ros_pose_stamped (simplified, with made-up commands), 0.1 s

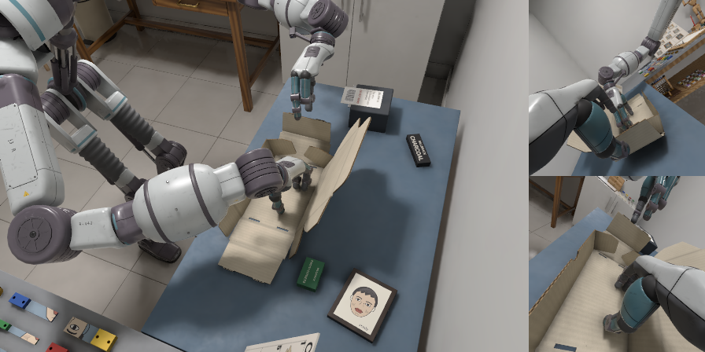R 722 -144 23, 8 -1 -100, 17 99 1, 68, tips 25 15 153, 29 102 154, 6 105 154. L 688 53 149, 12 -47 -88, -1 88 -47, 49, tips 21 -10 153, 21 -105 155, 9 -54 93. Base. Camera 973 -712 881, -31 55 -78, 91 40 -8
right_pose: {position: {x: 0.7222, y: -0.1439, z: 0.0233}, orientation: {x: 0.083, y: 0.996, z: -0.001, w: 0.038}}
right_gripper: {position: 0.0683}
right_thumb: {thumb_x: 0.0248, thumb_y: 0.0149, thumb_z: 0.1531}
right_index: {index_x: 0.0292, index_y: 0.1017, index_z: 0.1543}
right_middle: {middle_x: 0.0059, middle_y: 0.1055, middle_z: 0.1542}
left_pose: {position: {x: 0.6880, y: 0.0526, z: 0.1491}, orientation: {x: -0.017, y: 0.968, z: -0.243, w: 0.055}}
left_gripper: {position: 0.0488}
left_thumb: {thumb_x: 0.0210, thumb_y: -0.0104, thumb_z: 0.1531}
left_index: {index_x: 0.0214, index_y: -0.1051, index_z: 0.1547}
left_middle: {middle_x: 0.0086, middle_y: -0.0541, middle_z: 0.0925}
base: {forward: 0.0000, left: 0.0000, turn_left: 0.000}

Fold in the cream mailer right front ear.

right_pose: {position: {x: 0.7179, y: -0.1456, z: 0.0168}, orientation: {x: 0.080, y: 0.996, z: 0.001, w: 0.039}}
right_gripper: {position: 0.0647}
right_thumb: {thumb_x: 0.0208, thumb_y: 0.0164, thumb_z: 0.1541}
right_index: {index_x: 0.0302, index_y: 0.0981, index_z: 0.1553}
right_middle: {middle_x: 0.0060, middle_y: 0.1049, middle_z: 0.1542}
left_pose: {position: {x: 0.6923, y: 0.0481, z: 0.1564}, orientation: {x: -0.020, y: 0.971, z: -0.232, w: 0.051}}
left_gripper: {position: 0.0436}
left_thumb: {thumb_x: 0.0220, thumb_y: -0.0149, thumb_z: 0.1501}
left_index: {index_x: 0.0214, index_y: -0.1016, index_z: 0.1522}
left_middle: {middle_x: 0.0086, middle_y: -0.0541, middle_z: 0.0927}
base: {forward: 0.0000, left: -0.0001, turn_left: 0.000}
